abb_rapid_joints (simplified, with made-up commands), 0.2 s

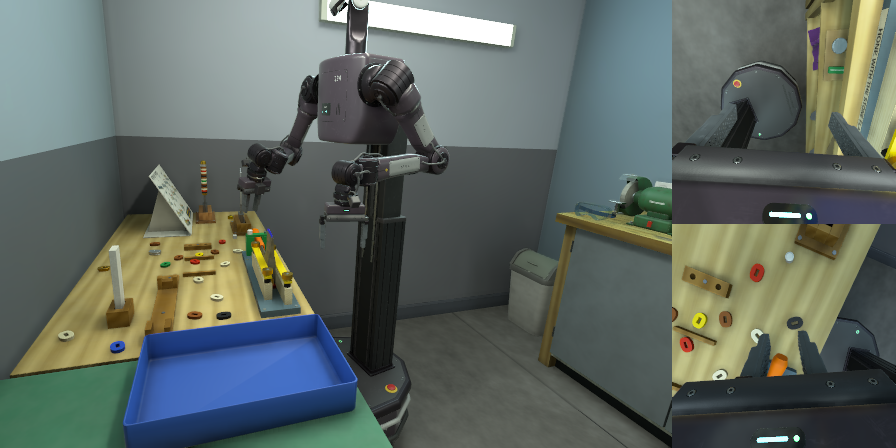R joints 4 36 -51 119 43 -108 87, 351 -195 935, 7 -28 -96, -97 -25 0, 33. L joints -47 -3 2 135 6 -88 59, 223 241 911, 0 0 -100, 93 -36 0, 110. Torso joints 870. Base. Camera 810 1124 1252, -52 -82 -26, -85 52 5
T_ROB_R: MoveAbsJ [4.2,36.3,-51.1,119.1,42.9,-107.8,86.5], v10, fine, tool0;
T_ROB_R: g_MoveTo 32.6;
T_ROB_L: MoveAbsJ [-47.2,-2.9,2.2,135.4,6.3,-88.3,58.9], v10, fine, tool0;
T_ROB_L: g_MoveTo 110.0;
Set_torso [869.9];
Set_base [0.0,0.0,0.0];

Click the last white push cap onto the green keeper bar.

T_ROB_R: MoveAbsJ [4.3,36.2,-51.2,119.0,42.8,-107.8,86.6], v200, fine, tool0;
T_ROB_L: MoveAbsJ [-47.2,-3.1,2.4,135.4,6.3,-88.3,58.7], v150, fine, tool0;
Set_base [0.3,0.1,-4.7];
